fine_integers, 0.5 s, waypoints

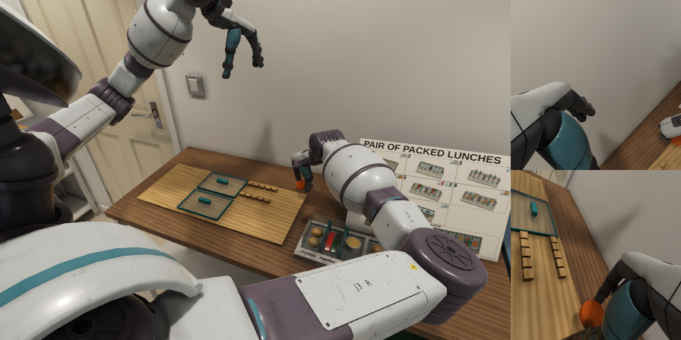R 801 59 80, 8 -2 -100, 48 88 2, 24, tips 22 27 153, 22 89 155, 9 54 81. L 720 241 488, 0 0 -100, -100 0 0, 119, tips 22 14 152, 30 -130 154, 6 -130 154. Base. Camera 88 -388 716, 59 57 -57, 66 -75 -6
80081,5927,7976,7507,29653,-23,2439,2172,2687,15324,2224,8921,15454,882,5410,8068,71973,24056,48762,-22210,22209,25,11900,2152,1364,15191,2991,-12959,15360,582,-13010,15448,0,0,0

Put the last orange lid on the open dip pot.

76388,-2101,12084,8162,29515,-112,950,2225,3310,15251,2323,8318,15386,881,5421,7906,71954,24002,48766,-22206,22202,33,11900,2153,1364,15191,2991,-12959,15360,582,-13010,15449,-20,3,0
